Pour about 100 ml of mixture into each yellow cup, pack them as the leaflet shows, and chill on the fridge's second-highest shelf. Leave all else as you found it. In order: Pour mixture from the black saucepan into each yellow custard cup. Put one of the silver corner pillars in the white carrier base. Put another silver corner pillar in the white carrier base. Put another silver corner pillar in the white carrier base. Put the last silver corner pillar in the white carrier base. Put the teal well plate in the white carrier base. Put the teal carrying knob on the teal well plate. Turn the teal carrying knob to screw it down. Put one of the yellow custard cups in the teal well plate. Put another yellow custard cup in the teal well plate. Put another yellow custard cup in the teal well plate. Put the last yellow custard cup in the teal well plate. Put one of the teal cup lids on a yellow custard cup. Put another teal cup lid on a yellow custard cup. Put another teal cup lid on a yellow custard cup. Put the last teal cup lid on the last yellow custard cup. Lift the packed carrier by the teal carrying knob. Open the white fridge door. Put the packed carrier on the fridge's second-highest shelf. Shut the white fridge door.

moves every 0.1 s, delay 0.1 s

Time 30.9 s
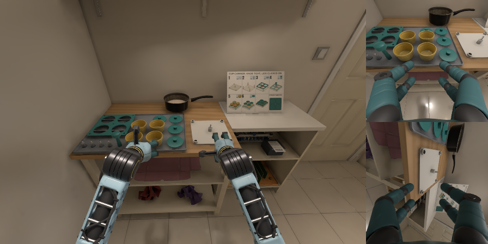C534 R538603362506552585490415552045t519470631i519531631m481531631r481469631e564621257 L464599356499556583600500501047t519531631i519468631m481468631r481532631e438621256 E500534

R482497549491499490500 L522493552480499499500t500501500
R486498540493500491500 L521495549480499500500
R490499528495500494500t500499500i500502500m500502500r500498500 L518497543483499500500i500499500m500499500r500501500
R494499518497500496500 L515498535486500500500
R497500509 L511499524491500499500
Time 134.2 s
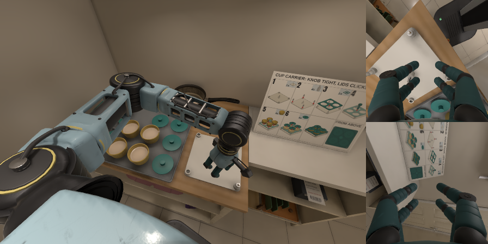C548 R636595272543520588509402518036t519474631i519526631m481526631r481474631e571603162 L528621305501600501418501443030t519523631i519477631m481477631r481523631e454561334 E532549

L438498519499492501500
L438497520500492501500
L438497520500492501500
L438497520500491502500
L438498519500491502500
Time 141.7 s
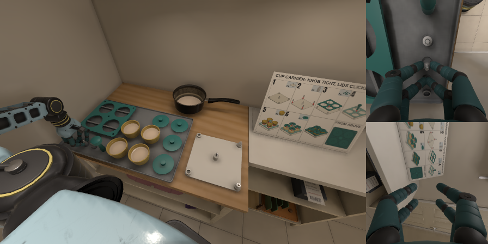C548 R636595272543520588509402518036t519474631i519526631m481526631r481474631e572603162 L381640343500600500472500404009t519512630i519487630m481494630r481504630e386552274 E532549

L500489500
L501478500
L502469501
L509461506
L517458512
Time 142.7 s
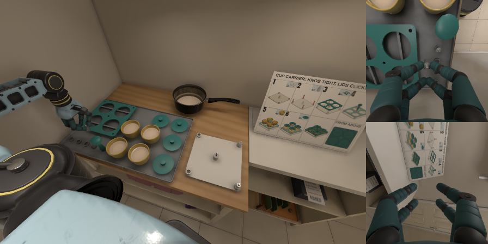C548 R636594272543520588509402518036t519474631i519526631m481526631r481474631e572604163 L395617351500600500469500405009t519512630i519487630m481494630r481504630e386549277 E532549

L566496505500512499500
L568500503500513499500
L568501502500514499500
L568502502500514499500
L567502501500514499500
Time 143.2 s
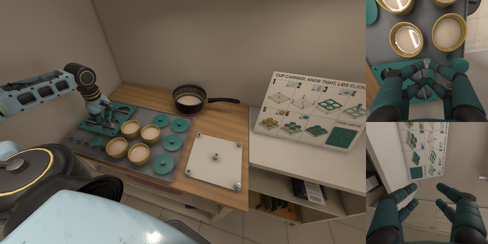C548 R636595272543520588509402518036t519474631i519526631m481526631r481474631e572603163 L423616354499600500452499412009t519512630i519487630m481494630r481504630e389550288 E532549

L567502501500514499500
L567501501500514499500
L567501501500514499500
L567501502500513499500
L566501502500513499500
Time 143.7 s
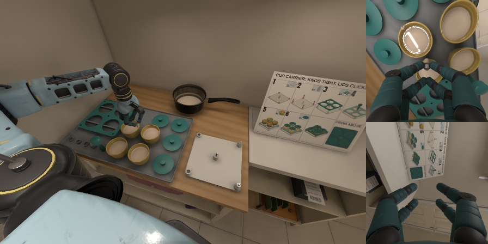C548 R636595272543520588509402518036t519474631i519526631m481526631r481474631e572604162 L452617355500600499435499424009t519512630i519487630m481494630r481504630e398552305 E532549

L566501502501514500500
L567501501501514499500e541505540
L567501501501514499500e546504538
L567501501500513499500t500482492e549503535
L567503501500513499500e551504531
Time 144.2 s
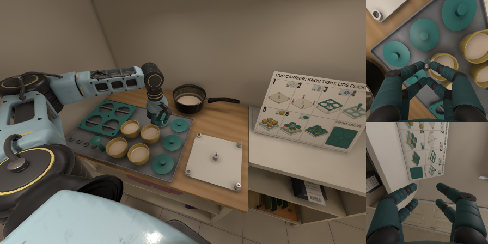C548 R636595272543520588509402518036t519474631i519526631m481526631r481474631e571604162 L481617356500600500421499438009t519512630i519487630m481494630r481504630e416555323 E532549

L564506502500512499500
L561511502501510499500
L554517502501507499500
L547522502501505499500
L539524503
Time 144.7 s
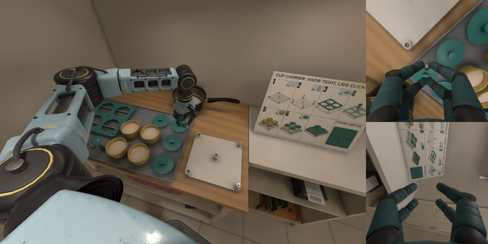C548 R636595272543520588509402518036t519474631i519526631m481526631r481474631e571603162 L505621357499600499413499450009t519512630i519487630m481494630r481504630e434557331 E532549

L531524503
L523519502
L514514501
L507507501
hold
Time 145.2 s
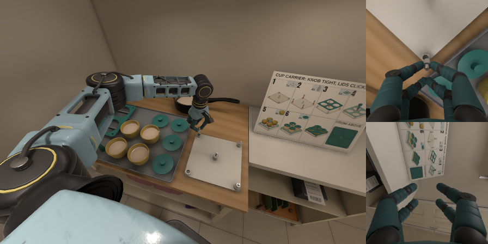C548 R636595272543520588509402518036t519474631i519526631m481526631r481474631e571603162 L518630358500600499412499452009t519512630i519487630m481494630r481504630e448562333 E532549

hold
hold
hold
hold
L498500499
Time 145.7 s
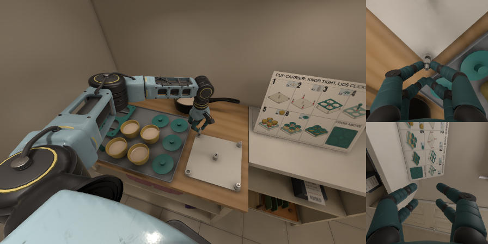C548 R636595272543520588509402518036t519474631i519526631m481526631r481474631e571603162 L519631359500600500412500452009t519512630i519487630m481494630r481504630e448562333 E532549

hold
hold
hold
L498503500
L498507500
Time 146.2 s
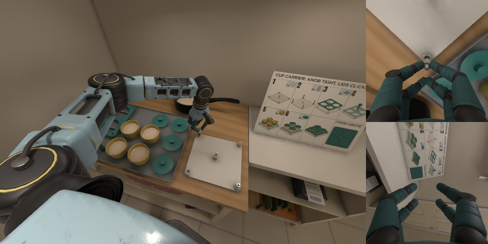C548 R636595272543520588509402518036t519474631i519526631m481526631r481474631e571603162 L519631359500600500412500452009t519512630i519487630m481494630r481504630e448562333 E532549

L498511500
L499513499
L499512499
L499510499
hold
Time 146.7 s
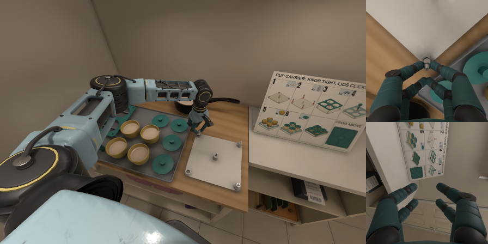C548 R636595272543520588509402518036t519474631i519526631m481526631r481474631e571603162 L518636359500600500412500452009t519512630i519487630m481494630r481504630e448564333 E532549

L499502500
hold
hold
hold
L499501499
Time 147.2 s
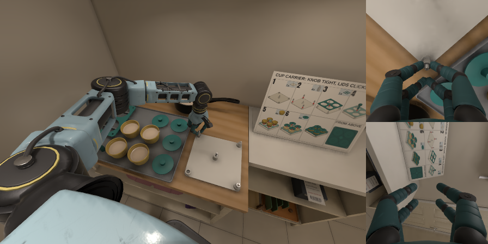C548 R636595272543520588509402518036t519474631i519526631m481526631r481474631e571603162 L518637359500600500412500452009t519512630i519487630m481494630r481504630e448565333 E532549

L499503499t500486494i500523488m500521487r500478486
L499504499t500495498i500508496m500508496r500492496
L499504499t500501500i500499500m500499500r500501500
L499503499t500503500i500497500m500497500r500503500
L499501499t500505500i500496500m500495500r500505500
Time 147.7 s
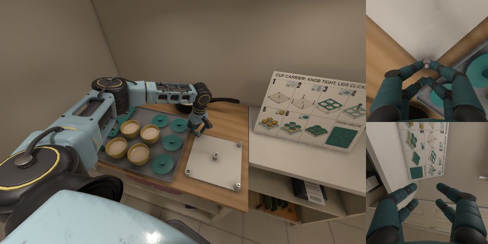C548 R636595272543520588509402518036t519474631i519526631m481526631r481474631e571603162 L518638359500600500412500452012t519513630i519485630m481492631r481506631e448565332 E532549

L499496500t500510500i500491500m500488500r500514500
L500490500t500507500i500491500e500493501
L500480500t500503501i500496501
L499471499t500502501i500498501m500493501r500508500
L493464498500499500500
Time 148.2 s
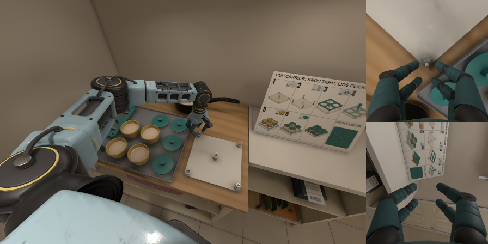C548 R636595272543520588509402518036t519474631i519526631m481526631r481474631e571603162 L518635359500600500412500452028t519522631i519477631m481481631r481519631e448563333 E532549

L486461497500498500500m500497500
L473468495500495500500
L460477494500492501500
L447487492500489501500
L439492491499488501500
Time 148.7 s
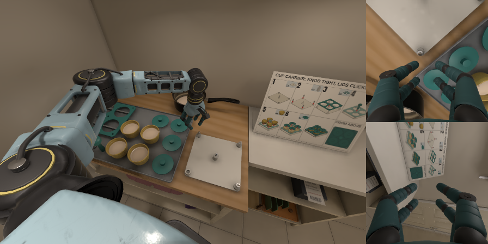C548 R636595272543520588509402518036t519474631i519526631m481526631r481474631e571603162 L511622357501600501414501448030t519523631i519477631m481477631r481523631e439559332 E532549

L435495490499488500500
L434495490499487500500
L434496490499487501500
L434496490499487501500
L435496490499487501500
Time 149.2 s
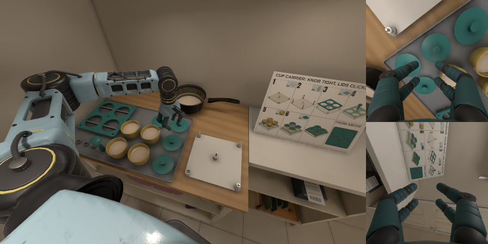C548 R636595272543520588509402518036t519474631i519526631m481526631r481474631e571603162 L482619353501600501426501432030t519523631i519477631m481477631r481523631e411555319 E532549

L434495490499487501500
L434495489499487501500
L434495489499487501500
L435495490500487501500e468493452
L435495490500487501500e472496451
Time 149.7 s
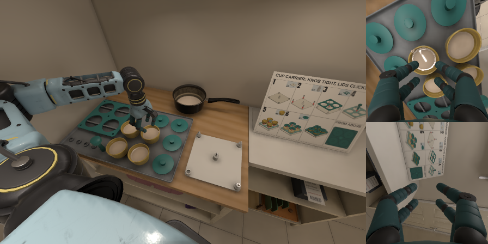C548 R636595272543520588509402518036t519474631i519526631m481526631r481474631e572603162 L455617349501600500440500420030t519523631i519477631m481477631r481523631e394551300 E532549

L434495489500487501500
L432496489499487500500
L430497489499487500500
L430499489500488501500
L433502490500489501500e493498462
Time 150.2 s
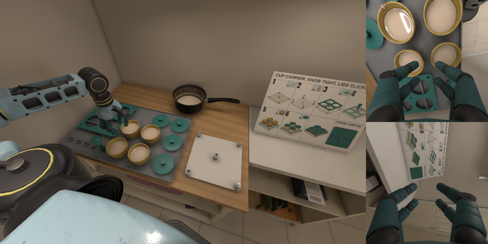C548 R636594272543520588509402518036t519474631i519526631m481526631r481474631e572603163 L426615345501600500457500410030t519523631i519477631m481477631r481523631e386549278 E532549

L437505491500490501500
L443509493500492501500
L448512494500494501500
L455512495500495501500
L462511496
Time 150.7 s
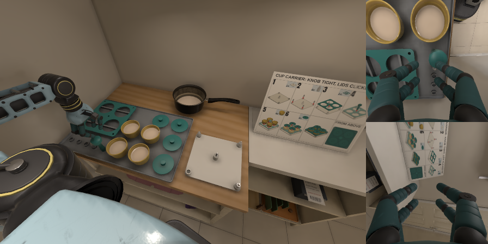C548 R636595272543520588509402518036t519474631i519526631m481526631r481474631e572603163 L403618342501600500468500405030t519523631i519477631m481477631r481523631e385549269 E532549

L472509496500497501500
L481506497
L490503498
hold
hold
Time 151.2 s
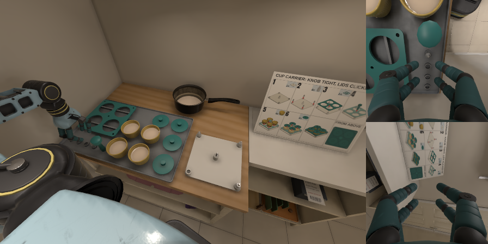C548 R636595272543520588509402518036t519474631i519526631m481526631r481474631e572603163 L391622341500600500472500404030t519523631i519477631m481477631r481523631e385548267 E532549

hold
hold
hold
L502499500
L503499500
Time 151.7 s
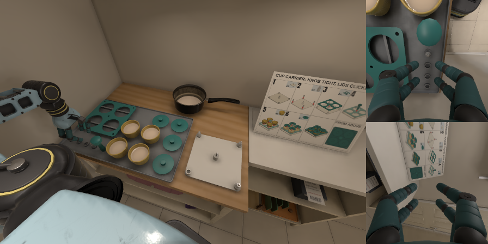C548 R636595272543520588509402518036t519474631i519526631m481526631r481474631e572603163 L391622341500600500472500404030t519523631i519477631m481477631r481523631e385548267 E532549

hold
hold
hold
L500504499
L500509499
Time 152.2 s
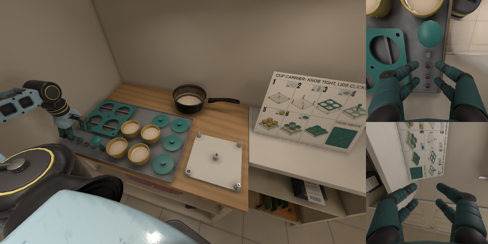C548 R636595272543520588509402518036t519474631i519526631m481526631r481474631e572603163 L391622341500600500471500404030t519523631i519477631m481477631r481523631e385548267 E532549

L500519498
L500526497e500505505
L500531497e500507506
L500530497e500507506
L500527498
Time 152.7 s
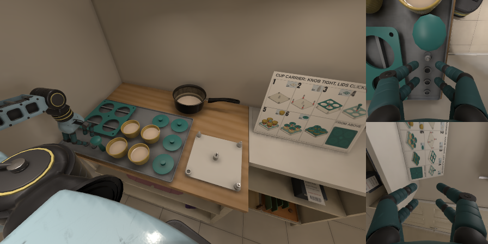C548 R636594272543520588509402518036t519474631i519526631m481526631r481474631e572603163 L391632340500600500472500404030t519523631i519477631m481477631r481523631e385550269 E532549

L501521499
L501513499
hold
hold
L500500499t500495500i500506500m500504500r500495500
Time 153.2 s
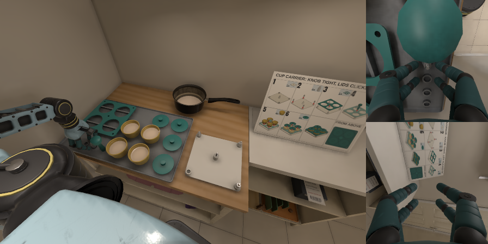C548 R636594272543520588509402518036t519474631i519526631m481526631r481474631e572603163 L391639340500600500471500404030t519523631i519477631m481477631r481523631e386551271 E532549

hold
L500501500t500495500i500506500m500504500r500495500
Lt500495500i500506500m500504500r500495500
Lt500495500i500506500m500504500r500495500
Lt500495500i500506500m500504500r500495500
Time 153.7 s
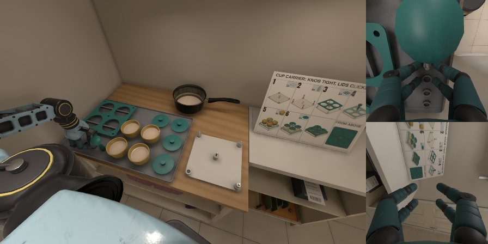C548 R636594272543520588509402518036t519474631i519526631m481526631r481474631e572603163 L391639340500600500471500404017t519517631i519484631m481482631r481517631e386551272 E532549

L501499499t500495500i500506500m500504500r500495500
Lt500500499i500501499m500504500r500495500
Lt500500499m500504500r500495500
Lm500504500r500495500
Lm500504500r500495500
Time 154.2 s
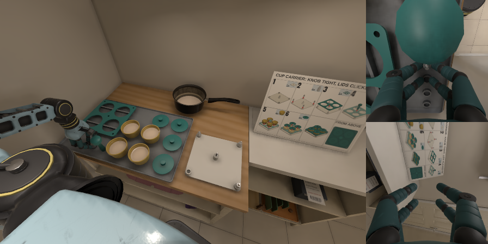C548 R636594272543520588509402518036t519474631i519526631m481526631r481474631e572603163 L391639340500600500471500404013t519515631i519486631m481488631r481510631e386551271 E532549

Li500501500m500504500r500495500
Lm500499500r500498500
Lt500493497i500512495m500510495r500490494
Lt500485493i500524488m500521488r500480487
Lt500480490i500531482m500528482r500473481
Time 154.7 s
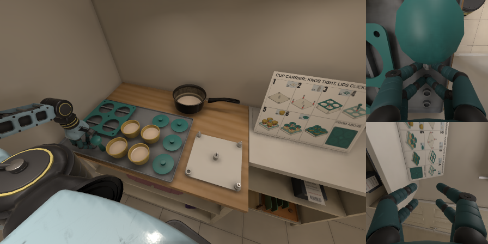C548 R636594272543520588509402518036t519474631i519526631m481526631r481474631e572603163 L391639340500600500471500404012t519514631i519486631m481491630r481505631e386551271 E532549

Li500529483r500475483
Lm500526484
hold
hold
L500495499
